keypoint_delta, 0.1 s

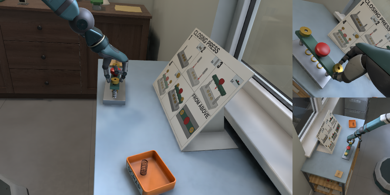R -71 401 780, 0 100 0, 96 0 28, 17, tips 15 24 125, 15 68 126, 6 44 69. Camera 502, 5 51 86, 99 -10 0

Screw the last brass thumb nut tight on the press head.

R500500500496500498505501501t492499500i508501500m500500499
